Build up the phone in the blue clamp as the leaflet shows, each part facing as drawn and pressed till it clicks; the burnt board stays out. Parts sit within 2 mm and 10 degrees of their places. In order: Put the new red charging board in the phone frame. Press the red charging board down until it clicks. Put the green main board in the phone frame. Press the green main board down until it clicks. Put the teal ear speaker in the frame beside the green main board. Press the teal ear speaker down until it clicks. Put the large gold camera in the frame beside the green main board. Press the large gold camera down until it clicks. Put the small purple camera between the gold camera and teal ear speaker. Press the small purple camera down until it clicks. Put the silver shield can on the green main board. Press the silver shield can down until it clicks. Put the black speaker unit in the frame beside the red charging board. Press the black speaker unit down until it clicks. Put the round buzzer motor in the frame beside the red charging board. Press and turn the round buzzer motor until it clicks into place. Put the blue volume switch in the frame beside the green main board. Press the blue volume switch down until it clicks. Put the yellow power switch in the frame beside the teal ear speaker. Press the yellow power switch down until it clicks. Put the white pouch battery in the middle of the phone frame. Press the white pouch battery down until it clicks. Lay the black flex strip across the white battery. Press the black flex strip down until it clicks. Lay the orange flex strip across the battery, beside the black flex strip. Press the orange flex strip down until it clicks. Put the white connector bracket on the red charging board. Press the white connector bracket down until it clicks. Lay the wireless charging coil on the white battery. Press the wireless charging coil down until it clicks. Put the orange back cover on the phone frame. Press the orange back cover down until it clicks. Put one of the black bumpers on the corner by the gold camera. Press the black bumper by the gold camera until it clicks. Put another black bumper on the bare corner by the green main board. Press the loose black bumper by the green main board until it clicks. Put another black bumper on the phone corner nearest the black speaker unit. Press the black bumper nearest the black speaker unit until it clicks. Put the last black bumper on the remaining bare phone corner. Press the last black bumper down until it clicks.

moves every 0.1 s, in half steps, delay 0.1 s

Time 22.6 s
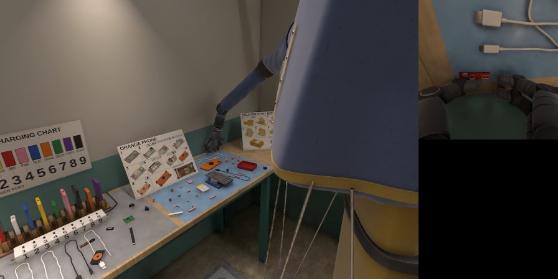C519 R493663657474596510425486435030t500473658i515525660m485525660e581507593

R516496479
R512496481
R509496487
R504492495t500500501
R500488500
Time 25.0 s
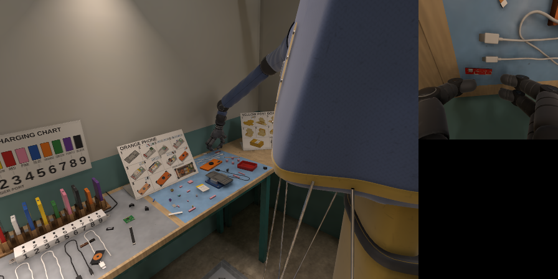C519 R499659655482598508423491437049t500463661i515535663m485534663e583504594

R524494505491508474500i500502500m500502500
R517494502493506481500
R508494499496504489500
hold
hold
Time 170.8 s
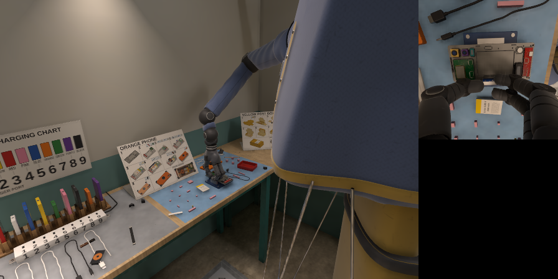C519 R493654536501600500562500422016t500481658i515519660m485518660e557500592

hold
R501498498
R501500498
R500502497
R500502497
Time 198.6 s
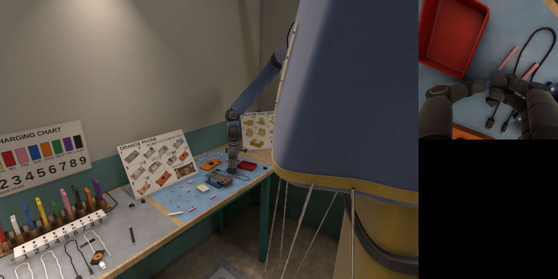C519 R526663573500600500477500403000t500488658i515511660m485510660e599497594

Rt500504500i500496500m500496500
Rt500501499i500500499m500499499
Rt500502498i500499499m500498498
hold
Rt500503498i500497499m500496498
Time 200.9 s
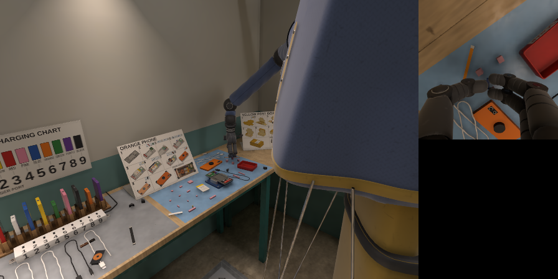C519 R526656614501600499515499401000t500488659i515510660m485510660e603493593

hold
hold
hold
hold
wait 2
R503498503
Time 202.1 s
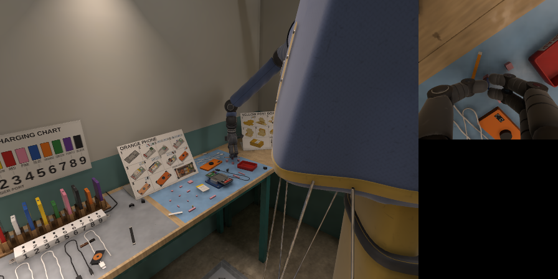C519 R528658618501600500515500401000t500488659i515510660m485510660e602494593

R501502498
R501502496
hold
hold
hold
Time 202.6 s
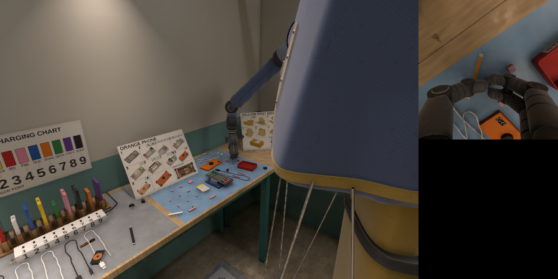C519 R529659618501600500515500401000t500488659i515510660m485510660e602494593

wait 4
Rt500502499i500499500m500498500
R501498498t500499500i500499500m500499500
Rt500498500i500502500m500502500
Rt500497500i500503500m500503500
Rt500493500i500508500m500508500
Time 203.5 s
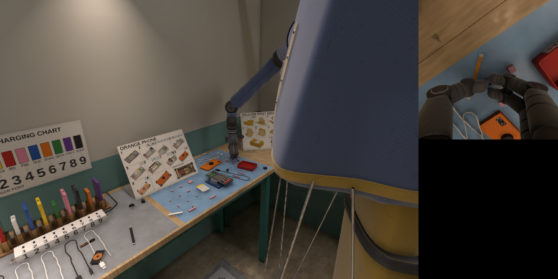C519 R529660618501600500515500401002t500486659i515511660m485511660e602494593

Rt500489500i500512500m500513500
hold
hold
Rm500502500
hold
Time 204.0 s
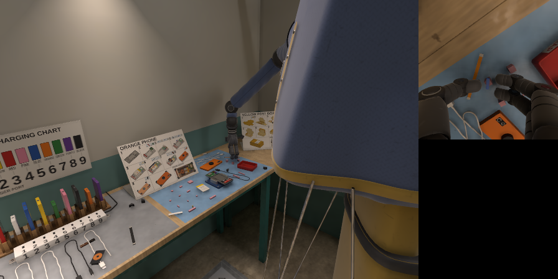C519 R529660618501600500515500401025t500475659i515523660m485523660e602494593

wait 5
R500494497
hold
R501492498
R503490497497506500500
R501488498496516499500
R501486498493528499500
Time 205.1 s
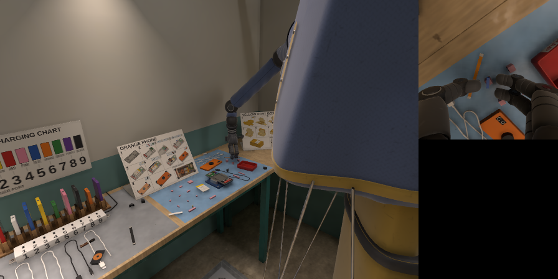C519 R529658618501600499512498401025t500475659i515523660m485523660e602494593

R501486498489540498500
R502486501484550494500
R499486502484558491500
R499486502484560488500
R502486501482560487500
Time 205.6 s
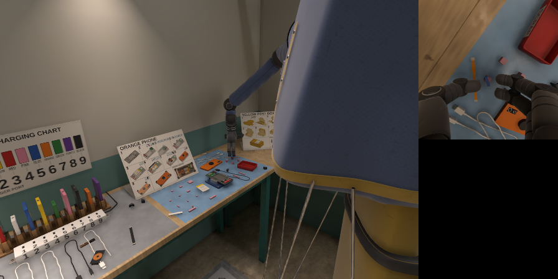C519 R528656618502599487470488405025t500475659i515523660m485523660e599495594

R502488504482560487500e459512504
R499490507483560485500
R498492509485560481500
R502496510484560478500
R502500510483558477500
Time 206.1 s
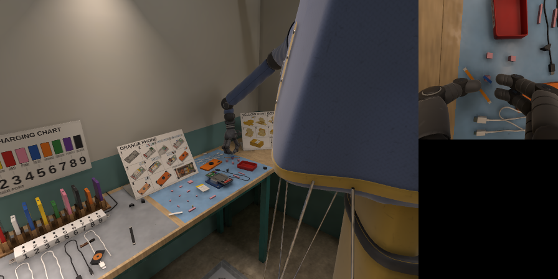C519 R528654620504595470423484438025t500475659i515523660m485523660e591498594

R501502508484556476500
R500506506486554474500
R500506503487550475500
R500506500490540478500
R501504498492530482500
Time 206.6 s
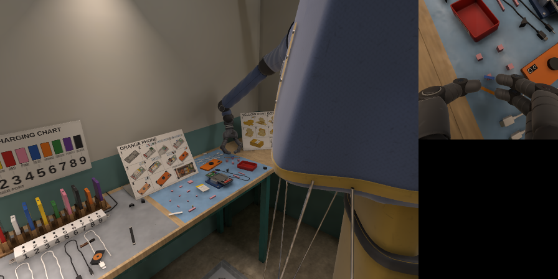C519 R528656622506589455401498483025t500475659i515523660m485523660e579507593

R503502497495518488500
R503500497498508496500
hold
R503496497500500500500
R501496496
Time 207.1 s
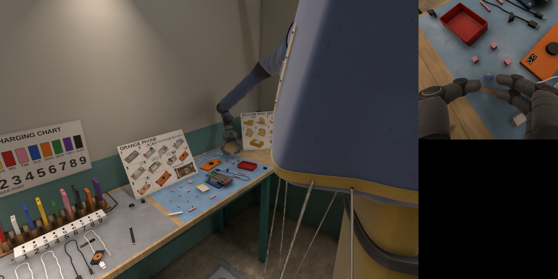C519 R528657622506587452400505495025t500475659i515523660m485523660e576509593

hold
hold
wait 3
R503494497
hold
hold
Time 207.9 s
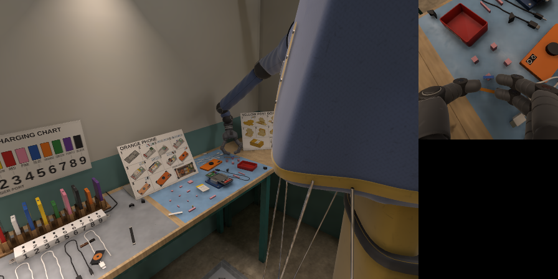C519 R528656622507587452400505495025t500475659i515523660m485523660e576509593

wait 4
R502500494
R502504491
R502506491
R502506491
R502506491
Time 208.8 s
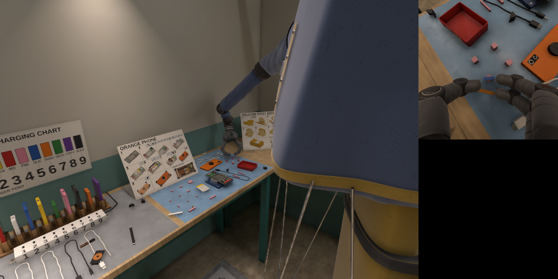C519 R529658621507587451400505495025t500475659i515523660m485523660e576510593

R502506491
R501506493
R501504493
hold
hold
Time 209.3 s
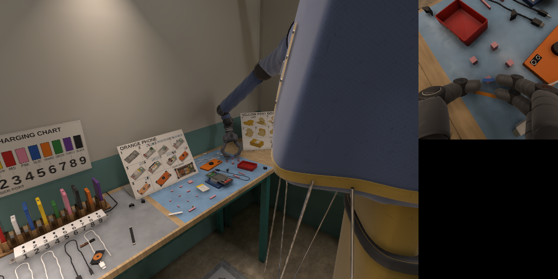C519 R529660620507587452400505495025t500475659i515523660m485523660e575511592

hold
hold
hold
hold
hold
R503494497
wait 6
Rt500506500i500495500m500494500
hold
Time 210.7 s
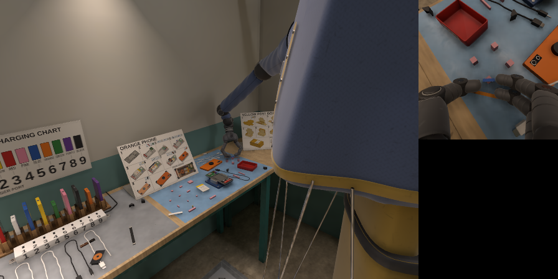C519 R529660620507587452400505495023t500477659i515522660m485522660e576511592

Rt500505500i500495500m500494500
Rt500503500i500496500
Rt500500499i500498499m500499499
hold
Rt500502498i500497498m500498499
hold
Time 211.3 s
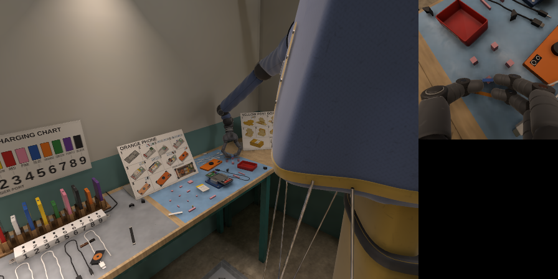C519 R529660620507587452400505495015t500480659i515519660m485516660e576511592

Rm500499500
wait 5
R501492496e480504498
R501486496
R501484498
R503486497
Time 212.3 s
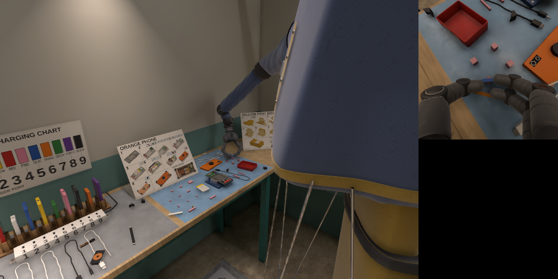C519 R529659620507587452400505495015t500480659i515519660m485515659e576509593

R503490497507500501500
R501492496517500502500
R504492495527500502500
R504492493533500505500
R502492491542500507500
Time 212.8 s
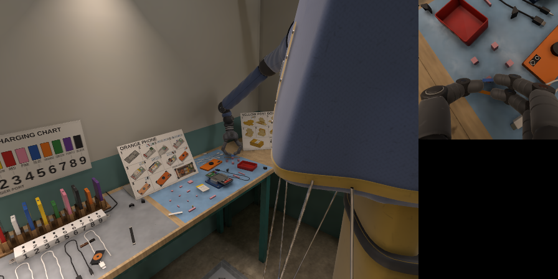C519 R529658621506593464400505495014t500480659i515519660m485515659e589502594

R499492492547500507500
R501492493550500507500
R501492493553500509500
R501492490553500509500
R501494490554500508500
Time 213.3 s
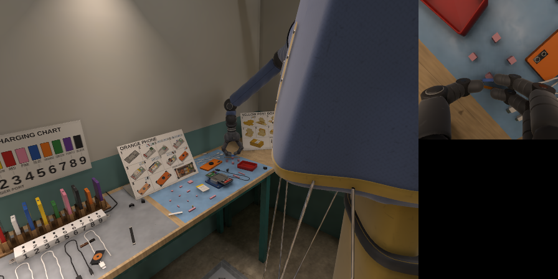C519 R529657620500600506400500496014t500480658i515519660m485515659e607495593

R501496490554500508500
R502496491553500509500
R504496490552500508500
R504498490550500507500
R502500491549500505500
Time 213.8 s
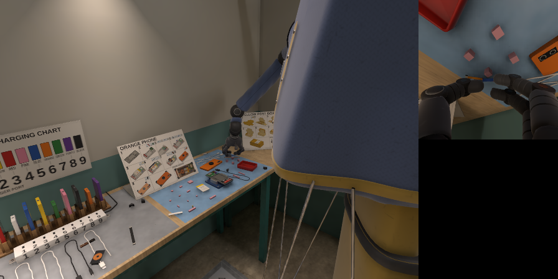C519 R529656620494587549400496495014t500480658i515519660m485515659e608497592

R502500491546500506500e465532504
R504502490537498506500e466528502
R502498494529498504500
hold
R503498497507500501500
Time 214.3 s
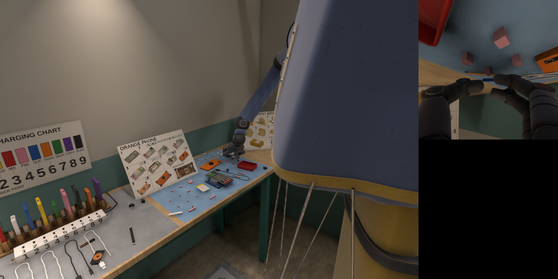C519 R529656619491567574400494493014t500480658i515519660m485515659e602502593

hold
hold
hold
hold
R498498499
hold
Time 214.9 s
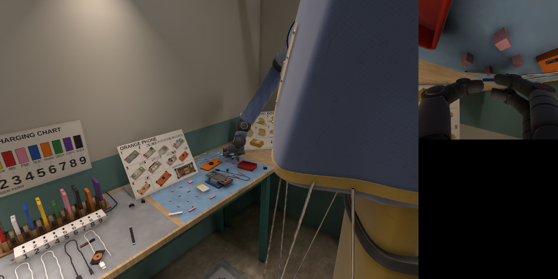C519 R529656619490566575400493493014t500480658i515519660m485515659e602503593

hold
Rt500501500i500496498
hold
hold
hold
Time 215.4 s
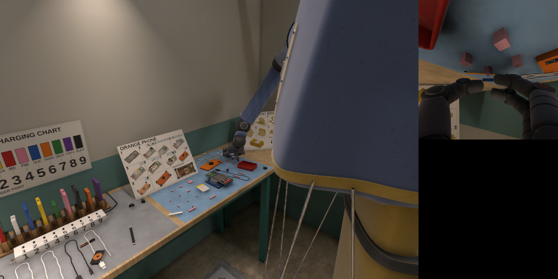C519 R529656619490566575400493493015t500480659i515519660m485515659e601503593

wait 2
R500498497
R501502496
R503504497
R503504497
hold
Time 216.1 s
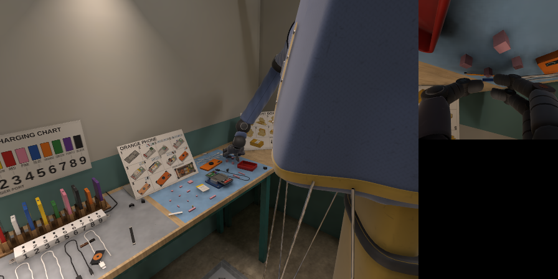C519 R529657619490566575400493493015t500480659i515519660m485515659e601504593

R501500496
hold
hold
R501496498
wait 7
R501498496
hold
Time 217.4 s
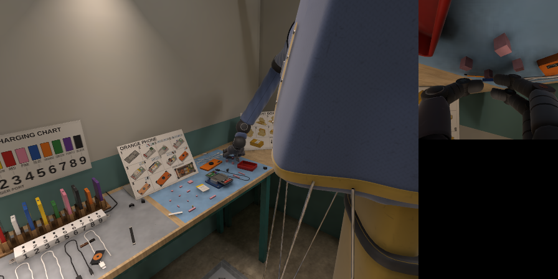C519 R529658619490566575400493493015t500480659i515519660m485515659e600504593

hold
hold
Ri500498500
Rt500500499i500499500
Rt500498500i500502500m500502500
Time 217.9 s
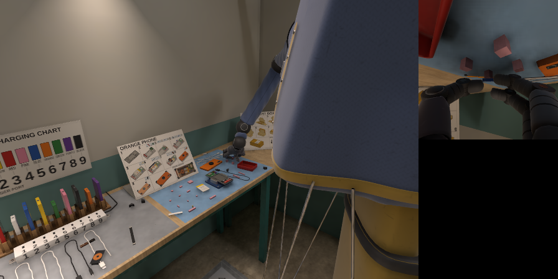C519 R529658619490566575400493493015t500480659i515519660m485515659e600504593

Rt500497500i500503500m500503500
Rt500495500i500506500m500507500
Ri500504500m500507500
hold
hold
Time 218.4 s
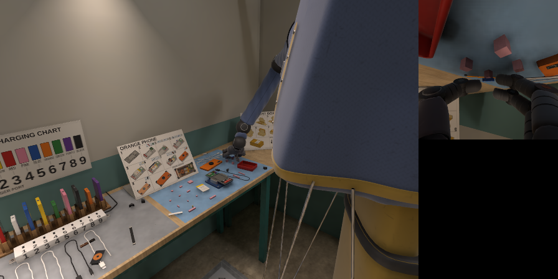C519 R529658619490566575400493493025t500475659i515524660m485522660e600504593

hold
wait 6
R501490498
R501480498
R501474498
R501476496
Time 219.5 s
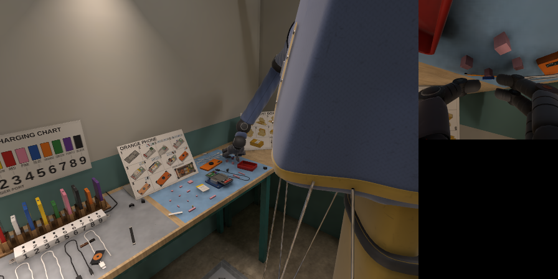C519 R529656619490566575400493493027t500475659i515524660m485523660e602502593

R501484496
hold
hold
R501496498
hold
hold
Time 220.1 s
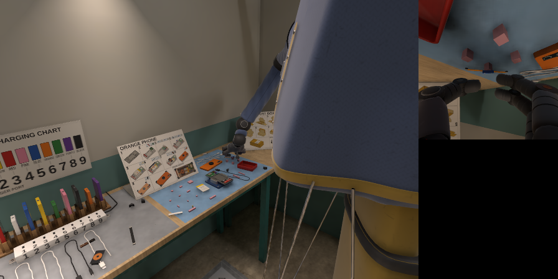C519 R529653619490566575400493493027t500475659i515524660m485523660e603502592

hold
hold
R501496498
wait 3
R501484498493500499500t500507500i500495500m500496501
R501474498486500498500
R501476498480500498500i500495500m500495500
R501486498477498496500t500499500i500499500m500499500
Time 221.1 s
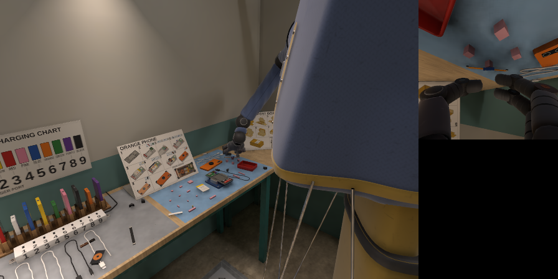C519 R529651619491571570400494493017t500480659i515520660m485520660e608498592

R501492498473486495500t500500499i500498499m500498499
R503496500471468493500t500501500i500497500m500497500
R504494501470454492500t500500499i500498499m500499499
R503492503468444491500t500501499m500498499
R502494504467438487500t500501500m500499500
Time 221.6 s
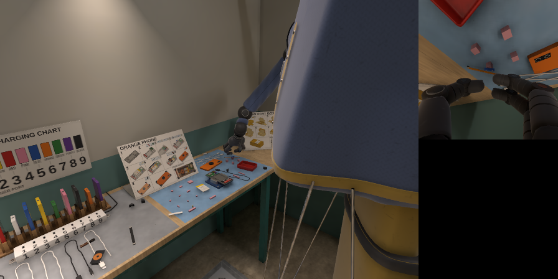C519 R529650618482586548404497471014t500481658i515517660m485517660e621489590

R500496503468436482500t500501500i500499500m500499500
R497498503470436476500t500501500
R499500502473436473500t500499501i500501501m500501501
R496500502475436470500t500501500i500499500m500499500
R497502500480436469500
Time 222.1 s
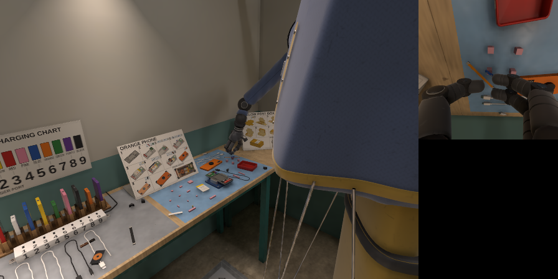C519 R529651619483598513435499424013t500482658i515516660m485517660e619489590

R497504497485438471500t500501500i500499500m500499500
R495504496491440476500
R498504496498442485500i500501500e445520511
R500504497501446493500
R500502497501452498500
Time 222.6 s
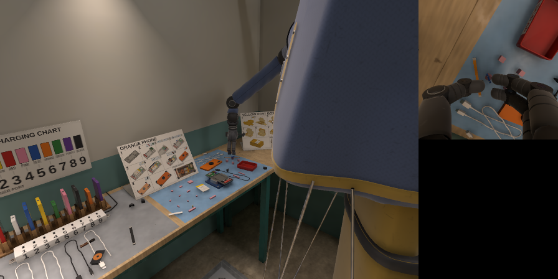C519 R529653618500600500483500401011t500482658i515516660m485516660e608493593

R503504497500458500500
R503502497500462500500
R500502497501468498500
R500500497501482498500
R500498497500494500500
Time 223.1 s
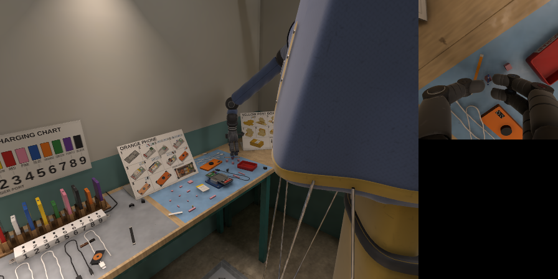C519 R529654618501600500518500402011t500482658i515516660m485516660e606494593

hold
hold
hold
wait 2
R501500496500502500500
R501504496500506500500
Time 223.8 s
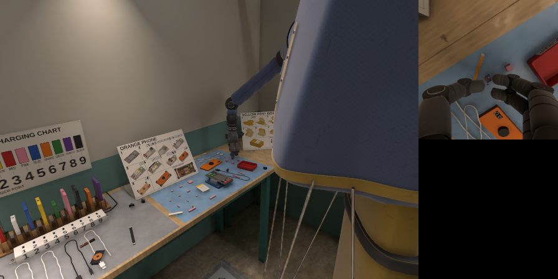C519 R529654618500600500518500402011t500482658i515516660m485516660e607494593

R501506496500508500500
R501508498500508500500
R501508498
R503508497
R501508496
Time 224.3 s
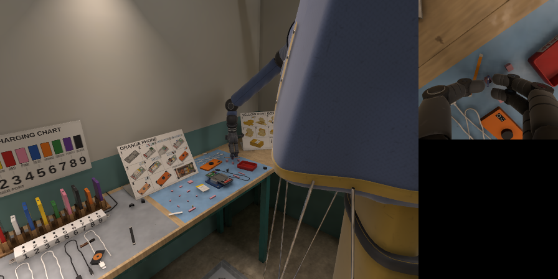C519 R529657618501600499513499401011t500482658i515516660m485516660e605496593

R501508498
R501504498
hold
hold
Rt500501500i500499500m500499500
Rt500505500i500496500m500495500
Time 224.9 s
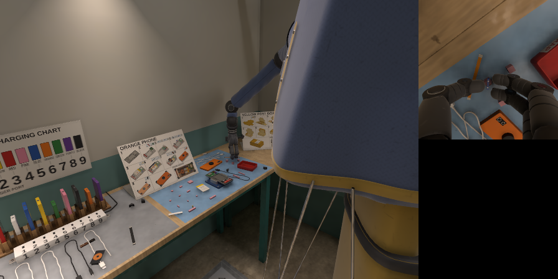C519 R529659618500600499513499401011t500483658i515516660m485516660e604496593

hold
Rt500504500i500496500m500495500
Rt500504500i500495500m500495500
Rm500495500
Rt500504500i500495500
